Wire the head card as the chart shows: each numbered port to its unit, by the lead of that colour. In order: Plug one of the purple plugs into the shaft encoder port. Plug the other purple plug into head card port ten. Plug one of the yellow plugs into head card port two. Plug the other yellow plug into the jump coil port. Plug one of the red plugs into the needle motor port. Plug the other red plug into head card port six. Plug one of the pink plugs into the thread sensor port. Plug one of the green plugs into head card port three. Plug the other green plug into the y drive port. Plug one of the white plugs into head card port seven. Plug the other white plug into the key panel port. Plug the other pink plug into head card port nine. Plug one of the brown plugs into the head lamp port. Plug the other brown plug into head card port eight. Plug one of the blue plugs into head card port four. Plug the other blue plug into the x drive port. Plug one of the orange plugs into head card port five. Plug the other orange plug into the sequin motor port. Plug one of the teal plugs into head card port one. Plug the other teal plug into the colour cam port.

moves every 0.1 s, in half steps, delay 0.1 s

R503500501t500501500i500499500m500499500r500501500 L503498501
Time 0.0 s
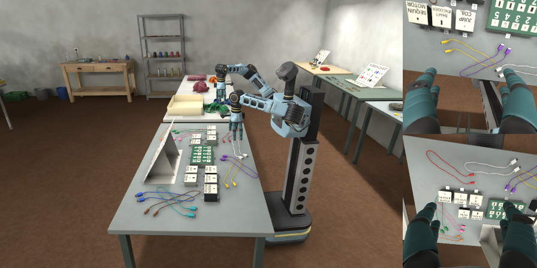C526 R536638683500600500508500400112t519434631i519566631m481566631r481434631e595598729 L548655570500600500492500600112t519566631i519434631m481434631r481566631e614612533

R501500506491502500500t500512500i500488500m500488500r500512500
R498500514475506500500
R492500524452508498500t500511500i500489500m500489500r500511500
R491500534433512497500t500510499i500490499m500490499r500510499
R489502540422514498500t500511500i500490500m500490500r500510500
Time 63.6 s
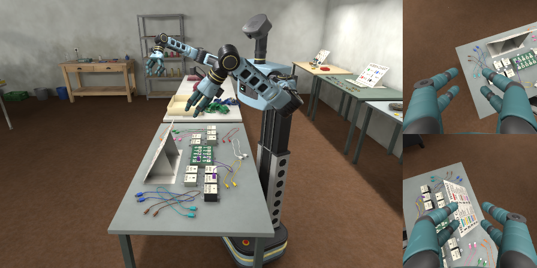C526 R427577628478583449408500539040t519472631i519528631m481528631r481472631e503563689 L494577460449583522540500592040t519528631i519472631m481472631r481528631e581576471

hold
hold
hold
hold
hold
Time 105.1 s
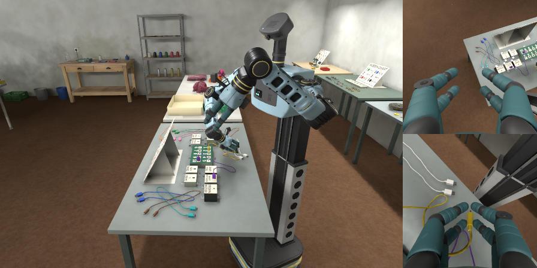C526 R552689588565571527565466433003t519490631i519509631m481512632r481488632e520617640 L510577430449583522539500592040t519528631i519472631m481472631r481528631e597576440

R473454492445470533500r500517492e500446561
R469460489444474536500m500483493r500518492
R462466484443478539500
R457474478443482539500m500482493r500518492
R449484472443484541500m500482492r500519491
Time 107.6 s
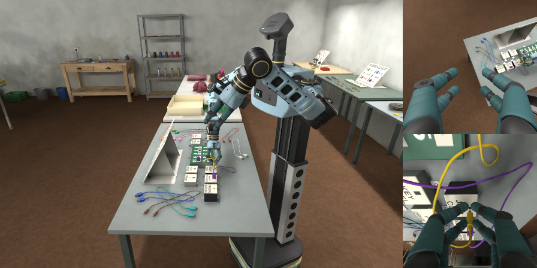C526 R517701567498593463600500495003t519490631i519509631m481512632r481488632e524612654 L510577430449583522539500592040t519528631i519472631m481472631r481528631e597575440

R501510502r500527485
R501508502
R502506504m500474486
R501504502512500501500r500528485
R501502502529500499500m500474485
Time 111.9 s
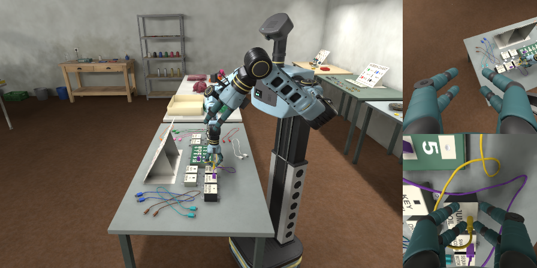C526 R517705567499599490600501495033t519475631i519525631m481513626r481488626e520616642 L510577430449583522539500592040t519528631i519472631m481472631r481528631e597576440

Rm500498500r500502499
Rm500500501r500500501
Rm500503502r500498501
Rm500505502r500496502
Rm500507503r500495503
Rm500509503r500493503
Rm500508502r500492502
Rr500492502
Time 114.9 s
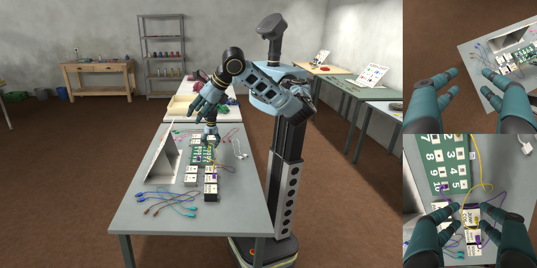C526 R513680589500600500599500485034t519475631i519525631m481525631r481475631e518608665 L493578452451583527548499588040t519528631i519472631m481472631r481528631e580576455

B497436437
B497437436
B497440439
B497445445
B498453453
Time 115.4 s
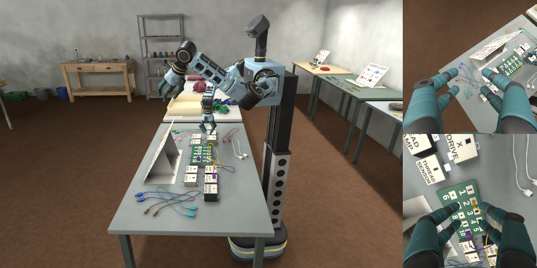C526 R510680641500600500593500464034t519475631i519525631m481525631r481475631e532608712 L461577512458583537566500575040t519528631i519472631m481472631r481528631e547576494

B499463463
B500475474
B500488488
hold
hold
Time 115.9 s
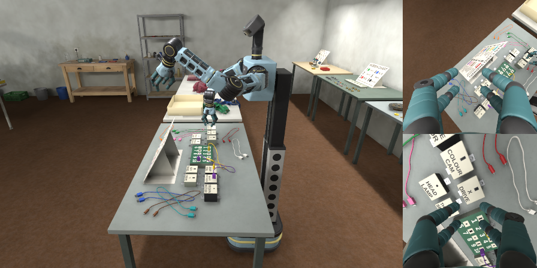C526 R514681669500600499588500453034t519475631i519525631m481525631r481475631e544608736 L450577547463583541575500567040t519528631i519472631m481472631r481528631e533576518

hold
hold
hold
hold
hold
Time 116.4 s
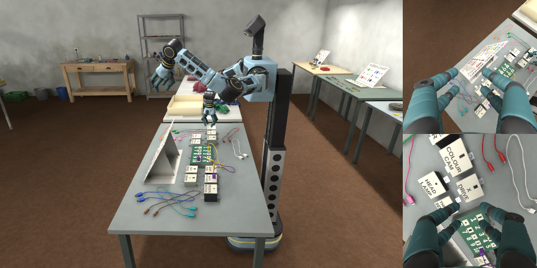C526 R514680667500600500588500453034t519475631i519525631m481525631r481475631e544608736 L450577545463583542574500567040t519528631i519472631m481472631r481528631e533576518

hold
R522498504497510490500
R542498512493522479500
R564498523490538464500
R574498529488550455500
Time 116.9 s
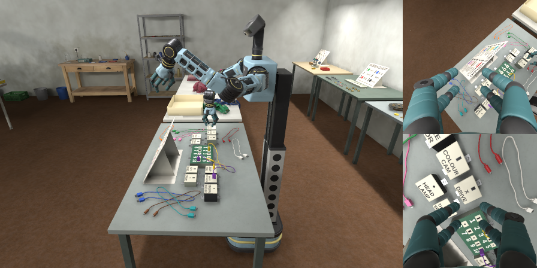C526 R517680668504600499586496449034t519475631i519525631m481525631r481475631e545608737 L450577544463583542574500567040t519528631i519472631m481472631r481528631e533576518

R573498532487560448500
R569498529485564445500
R564498527486564444500
R559500523486564444500
R554504521489564445500
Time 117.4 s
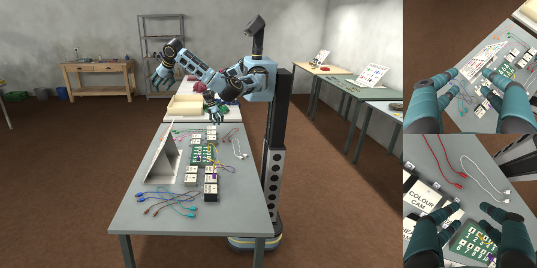C526 R531680673534592482553465423034t519475631i519525631m481525631r481475631e554606744 L450577545463583542574500567040t519528631i519472631m481472631r481528631e533576518

R549508520491564444500
R544512520493564443500
R541518519493564443500
R536524517494564445500
R534528514495564446500
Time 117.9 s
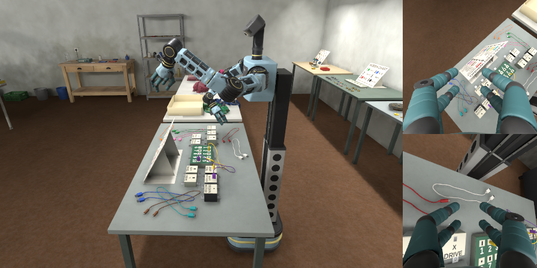C526 R542681676553573456497450414034t519475631i519525631m481525631r481475631e562605747 L450577545463583542574500567040t519528631i519472631m481472631r481528631e533576518

R529532512495564446500
R526536511495564446500
R522540511495566448500
R521544509495566448500e520520494
R521548509496568450500
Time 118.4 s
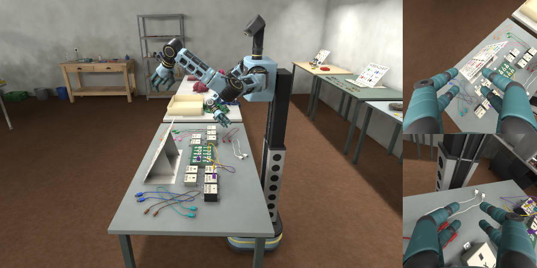C526 R547687678550550429442459430034t519475631i519525631m481525631r481475631e568609748 L450577545463583542574500567040t519528631i519472631m481472631r481528631e533576518

R522552511496568450500
R523558513499568451500
R525564514500564453500
R530570514504552460500e538544478
R530570514508538471500e539544475
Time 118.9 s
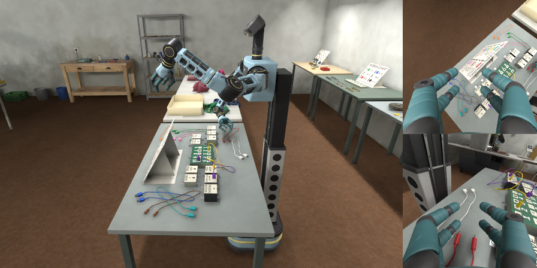C526 R551698680526534410406486467034t519475631i519525631m481525631r481475631e573614746 L450577545463583542574500567040t519528631i519472631m481472631r481528631e533576518

R523552510507522483500
hold
R507510501504504498500
hold
hold
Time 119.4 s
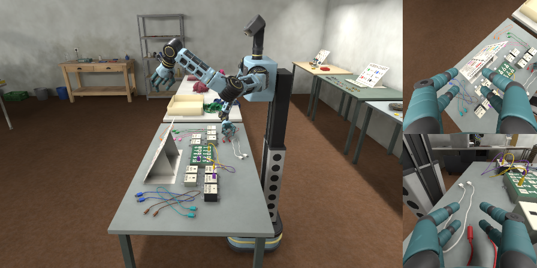C526 R554707682515534407401500484034t519475631i519525631m481525631r481475631e578620742 L450577545463583542574500567040t519528631i519472631m481472631r481528631e533576518

hold
R500526504500498500500t500502500i500497500m500497500r500503500e498528479
R498552510500496500500t500506499i500491498m500492498r500509498e492550455
R500562509t500502500i500497500m500497500r500503500e491560444
R500554504t500499500i500502500m500502500r500498500e491550448
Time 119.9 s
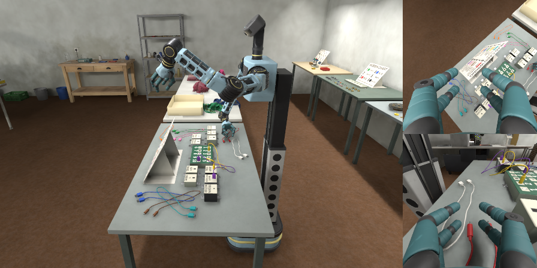C526 R554711682516534407401500483029t519477631i519522631m481522630r481478631e578623740 L450577545463583541574500567040t519528631i519472631m481472631r481528631e533576518

R503536501m500504501r500496501e493534465
R502524499e494522476
R503512501
hold
hold
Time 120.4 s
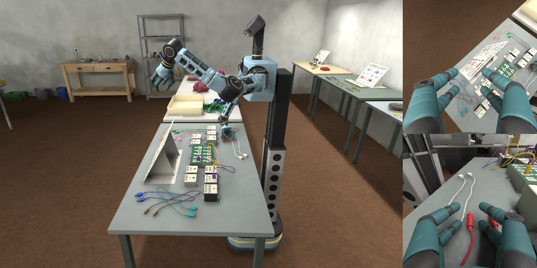C526 R554718683517534407402500482032t519476631i519524631m481524631r481477631e577630732 L450577545463583542574500567040t519528631i519472631m481472631r481528631e533576518

hold
Rt500504500i500496500m500496500r500504500
hold
Rt500504500m500496500
Rt500504500i500496500m500496500r500505500
Rt500504500i500496500m500496500
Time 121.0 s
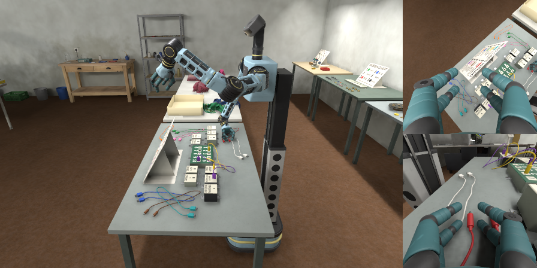C526 R554718683517534408402501482025t519480631i519521631m481520631r481478631e577630732 L450577545463583542574500567040t519528631i519472631m481472631r481528631e533576518

Rt500504500m500496500r500500501
Rt500504501i500496501m500496501r500499500
Rt500504500i500496500m500496500r500500499
Rt500504500i500496500m500496500
Rt500505500i500495500m500495500r500501500
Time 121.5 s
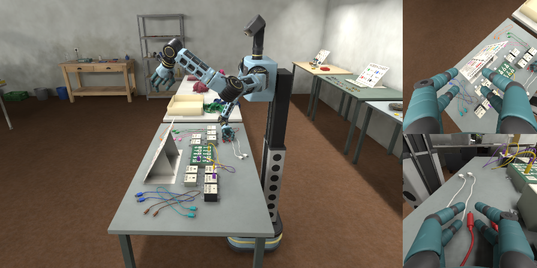C526 R554718683517534408402501482014t519485631i519516631m481515631r481477631e577630732 L450577545463583542574500567040t519528631i519472631m481472631r481528631e533576518

Rt500505500m500495500r500500501
Rt500505500i500496500m500495500r500499500
Rt500505500i500495500m500495500
Rt500505500i500495500m500495500
Rt500505500i500495500m500495500
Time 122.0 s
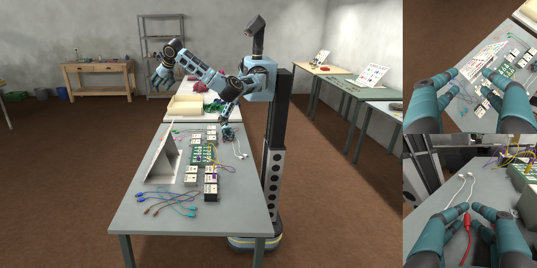C526 R554718683517534408402501482001t519493631i519510631m481509631r481477631e577630732 L450577545463583542574500567040t519528631i519472631m481472631r481528631e533576518

Rt500505500i500495500m500495500
Rt500496500i500501500m500503500r500516501
Rt500495499m500505500r500519500
Rm500506499r500521499
Rr500520496
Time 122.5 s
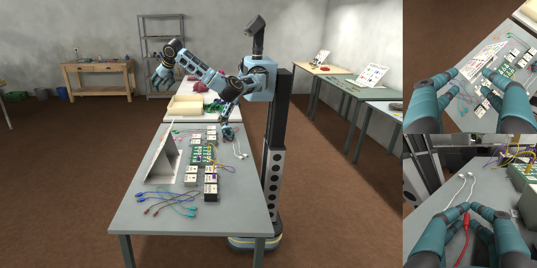C526 R554718683517534408402501482000t519492632i519509632m481508632r481481633e577630733 L450577545463583542574500567040t519528631i519472631m481472631r481528631e533576518

R496500497r500519495
R496494497r500517495
R497484499m500496498r500516494
R500470500m500494498
R503456501m500491497r500511494
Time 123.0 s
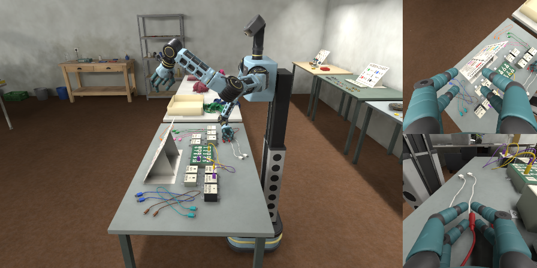C526 R554718683517534408402501482003t519490631i519509632m481517632r481492633e577629733 L450577545463583542574500567040t519528631i519472631m481472631r481528631e533576518

R504442500m500488497
R503446501m500487496r500509494
R503462501m500485496
Rm500484496r500508495
Rm500483495r500509495
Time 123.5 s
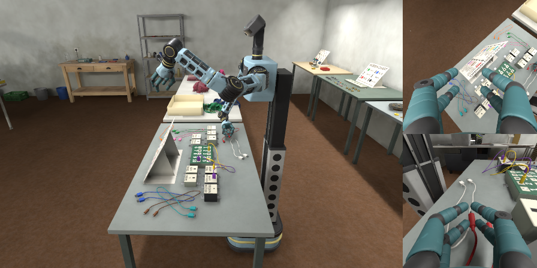C526 R554708683517535408402500482003t519490631i519509631m481517632r481492631e581622741 L451577545463583542574500567040t519528631i519472631m481472631r481528631e533576518

Rm500483495r500509495
Rm500483494
Rr500511494
Rm500484493r500512494
Rm500484493r500513494
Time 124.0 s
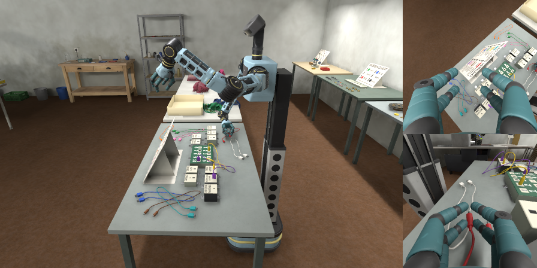C526 R554708683516534408402500482003t519490631i519509631m481512632r481488632e581621741 L450577545463583542574500567040t519528631i519472631m481472631r481528631e533576518

R501498502m500484493r500514494
R496484505511498503500m500483492
R491462509525498505500r500515494
R484434517542498507500
R480412522557500509500r500516493
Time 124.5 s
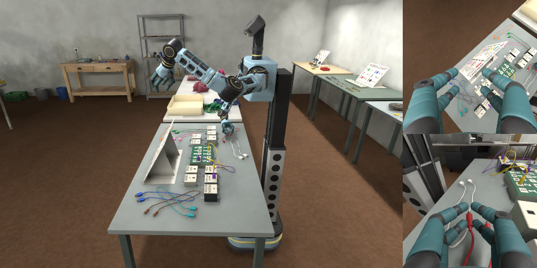C526 R553706684517539410402500482003t519490631i519509631m481512632r481488631e581618744 L450577545463583542574500567040t519528631i519472631m481472631r481528631e533576518

R476398524565500511500m500482491
R474394523568500514500r500517493
R474400523568502514500
R473410521567504512500r500518492
R474432520567508512500m500482491r500519492
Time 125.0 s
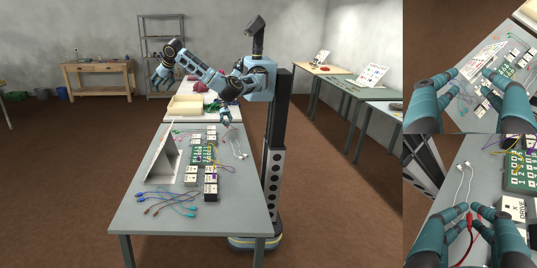C526 R548688689513576436402501481003t519490631i519509631m481511632r481487632e582589756 L450577545463583541574500567040t519528631i519472631m481472631r481528631e533576518

R473456521569510511500r500520492
R470480525569514511500
R464496530570520509500r500521491
R453510540569524507500
R444520552569526507500m500481491r500522490
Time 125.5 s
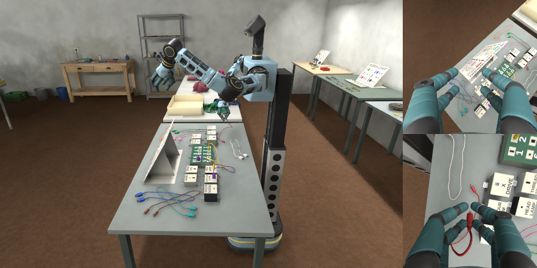C526 R542679695503598478401501488003t519490631i519509631m481511631r481487632e582584757 L450577545463583542574500567040t519528631i519472631m481472631r481528631e533576518

R434538568567524503500
R428554578562520502500m500481490r500522489
R435560575552514500500r500523489
R449556563539506497500
R469538541526502498500m500480490r500524488
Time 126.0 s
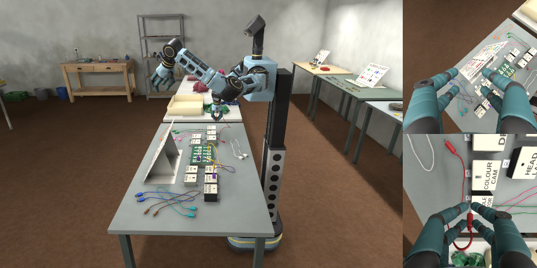C526 R528687709500598521400500504003t519490631i519509631m481511631r481488632e575604751 L450577545463583541574500567040t519528631i519472631m481472631r481528631e533576518

R487522523
hold
R504504503r500524487
Rm500479490
Rm500479489r500525486
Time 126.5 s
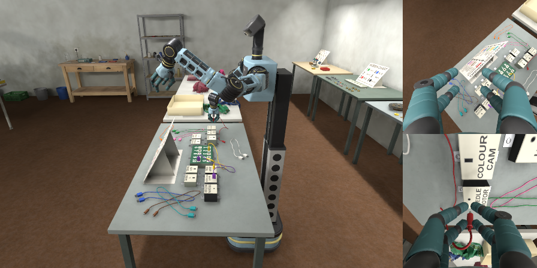C526 R524692714501595532400500505003t519490631i519509631m481511631r481488632e572610748 L450577545463583542574500567040t519528631i519472631m481472631r481528631e533576518

Rm500478489
Rr500525486
hold
Rm500477489r500526486
hold
Rm500477488r500526485
